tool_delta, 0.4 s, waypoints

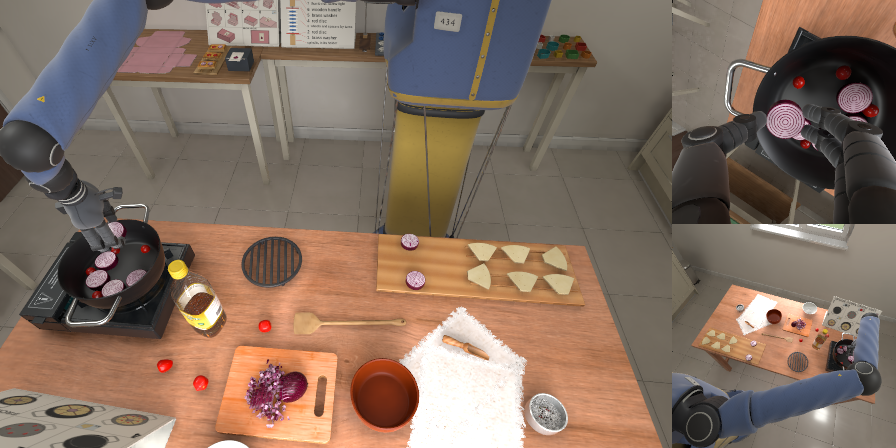R -585 750 621, -9 96 25, 30 27 -92, 46, tips 0 -34 176, 15 33 178, -15 35 178. Base. Camera 970, -2 77 64, 100 3 0

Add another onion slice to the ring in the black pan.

R500517558502500500486t500506499i500496499m500496499 B500500500
